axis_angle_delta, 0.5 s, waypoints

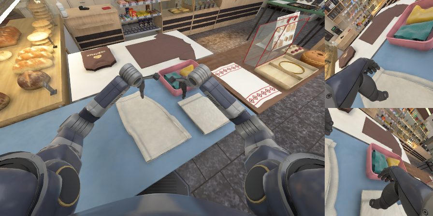R 575 -116 131, 0 0 -100, 100 7 0, 69, tips 15 5 124, 21 89 125, 4 89 125, -13 90 122, -27 92 108. L 576 125 131, -1 0 -100, -99 -12 1, 69, tips 15 -5 124, 21 -89 125, 4 -89 125, -12 -90 122, -28 -92 108. Base. Head 0 54. Camera 112 5 611, 58 0 -82, 0 -100 0

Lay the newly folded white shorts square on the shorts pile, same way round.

right position: -0.3 -0.3 0.1; rotation: 0.57 -0.82 -0.07 0.2; thumb: 0.0 0.1 0.0; index: 0.0 0.0 0.0; middle: 0.0 0.0 0.0; ring: 0.0 0.0 0.0; little: 0.0 0.0 0.0
left position: -0.3 -0.2 0.3; rotation: 0.68 -0.73 0.01 0.7; gripper: 7.0; thumb: 0.0 -0.1 0.0; index: 0.0 0.0 0.0; middle: 0.0 0.1 0.0; ring: 0.0 0.1 0.0; little: 0.0 0.0 0.0
base: -4.6 -8.9 13.8
